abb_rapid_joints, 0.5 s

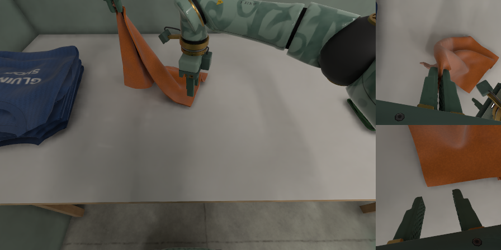R joints 106 6 -94 64 -120 107 130, 598 -16 872, -1 0 -100, 96 -28 -1, 41. L joints 126 27 -90 78 127 -114 93, 643 162 1073, 35 4 -94, 10 -99 0, 4. Torso joints 205. Base. Head 0 54. Camera 200 0 1227, 58 0 -81, 0 -100 0
T_ROB_R: MoveAbsJ [106.4,5.9,-93.6,64.1,-120.3,106.7,130.3], vmax, fine, tool0;
T_ROB_R: g_MoveTo 41.0;
T_ROB_L: MoveAbsJ [126.5,27.2,-89.7,77.7,127.1,-113.6,93.3], vmax, fine, tool0;
T_ROB_L: g_MoveTo 4.5;
Set_torso [205.0];
Set_base [0.0,0.0,0.0];
Set_head [-0.1,54.3];

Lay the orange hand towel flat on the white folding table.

T_ROB_R: MoveAbsJ [100.7,2.2,-94.2,60.6,-122.7,102.1,136.0], vmax, fine, tool0;
T_ROB_L: MoveAbsJ [126.5,27.2,-89.8,77.7,127.1,-113.6,93.4], vmax, fine, tool0;
T_ROB_L: g_MoveTo 1.8;
Set_base [0.0,0.1,0.0];
Set_head [-0.1,54.4];
